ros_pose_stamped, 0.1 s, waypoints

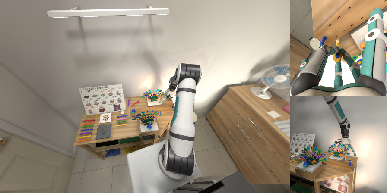R 583 -299 141, 5 -2 -100, 98 -19 5, 2, tips 0 -9 146, 103 -33 138, 6 6 149, -7 7 147, -101 -33 138. Base. Camera 17 159 938, 63 -22 -74, -32 -95 0
pose: {position: {x: 0.5834, y: -0.2989, z: 0.1410}, orientation: {x: 0.771, y: 0.636, z: 0.012, w: 0.021}}
gripper: {position: 0.0018}
thumb: {thumb_x: 0.0000, thumb_y: -0.0087, thumb_z: 0.1463}
index: {index_x: 0.1027, index_y: -0.0331, index_z: 0.1379}
middle: {middle_x: 0.0063, middle_y: 0.0057, middle_z: 0.1487}
ring: {ring_x: -0.0065, ring_y: 0.0068, ring_z: 0.1474}
little: {little_x: -0.1010, little_y: -0.0329, little_z: 0.1384}
base: {forward: 0.0000, left: 0.0000, turn_left: 0.000}

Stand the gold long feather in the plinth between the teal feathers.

pose: {position: {x: 0.6064, y: -0.2841, z: 0.1834}, orientation: {x: 0.771, y: 0.636, z: 0.012, w: 0.020}}
gripper: {position: 0.0000}
thumb: {thumb_x: 0.0000, thumb_y: -0.0049, thumb_z: 0.1447}
index: {index_x: 0.1041, index_y: -0.0336, index_z: 0.1364}
middle: {middle_x: 0.0012, middle_y: 0.0015, middle_z: 0.1456}
ring: {ring_x: -0.0028, ring_y: 0.0029, ring_z: 0.1444}
little: {little_x: -0.1012, little_y: -0.0331, little_z: 0.1386}
base: {forward: 0.0000, left: -0.0004, turn_left: 0.000}
